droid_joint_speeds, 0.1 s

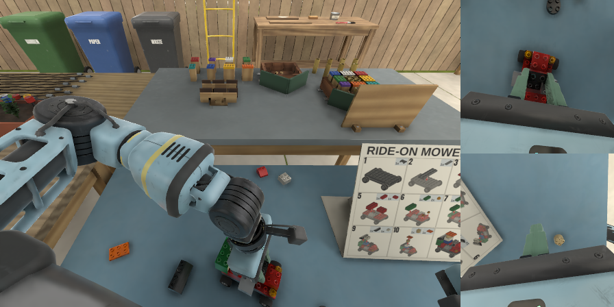R joints 124 68 -107 136 83 -81 -33, 359 -281 862, 0 -1 -100, -98 -20 0, 0. L joints 114 27 -104 122 76 -61 3, 362 14 821, -2 -30 -95, -100 8 0, 31. Torso joints 389. Base. Head 20 43. Camera 198 28 1297, 69 25 -68, 34 -94 0

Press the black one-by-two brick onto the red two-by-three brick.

[0.00, -0.01, 0.00, -0.01, 0.00, 0.00, 0.00, 0.99, 0.00, 0.00, 0.00, -0.01, 0.00, 0.00, -0.01, 1.00, 0.001, 0.000, 0.000, 0.00, 0.00, 0.00]
